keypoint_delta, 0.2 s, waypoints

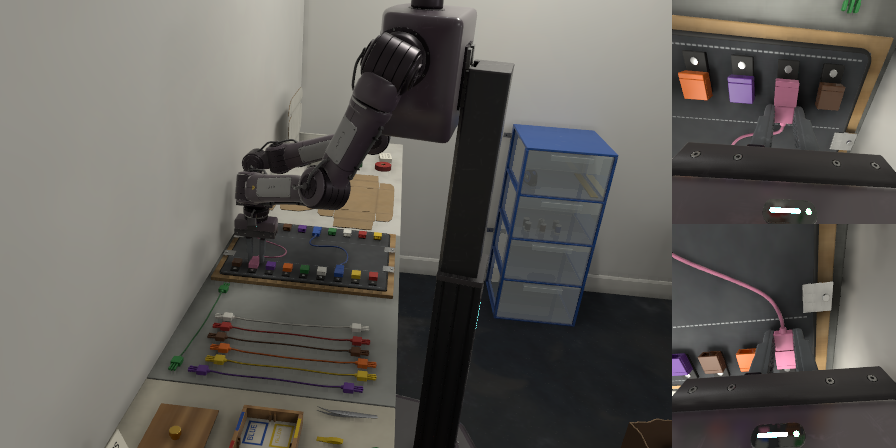R -200 817 1739, 1 100 0, -99 1 10, 21. L -175 816 1532, 0 100 1, -99 0 11, 21. Base. Camera 852, 2 42 91, 100 -6 0

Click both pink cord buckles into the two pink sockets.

R501500499511500501489500503 L500499501489500499511500497 B500500500
